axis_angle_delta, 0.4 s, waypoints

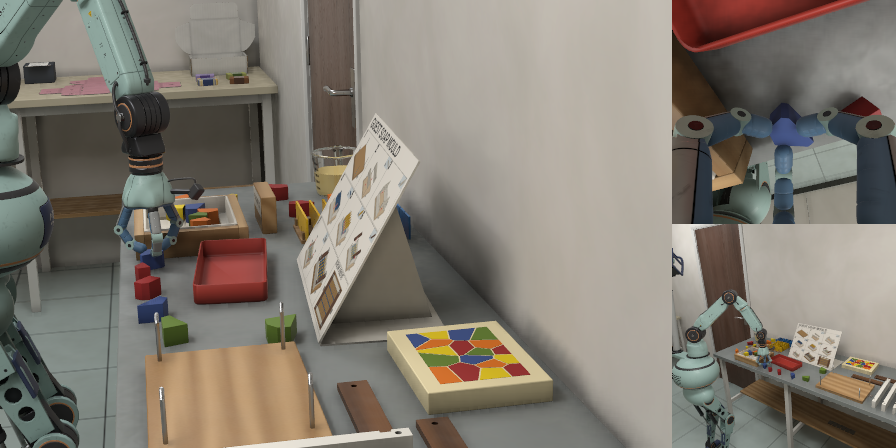R 280 -380 29, 0 0 -100, -81 -58 0, 25, tips 0 -21 132, 19 10 133, -17 9 132. Base. Camera 185 -2310 586, 21 94 -26, 97 -23 -3

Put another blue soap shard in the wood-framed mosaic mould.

position: 0.2 0.2 5.2; rotation: 0.00 0.00 1.00 6.0; gripper: 1.0; thumb: 0.0 0.1 -0.1; index: -0.3 -0.2 -0.2; middle: 0.3 -0.2 -0.1
base: 0.0 0.0 0.0
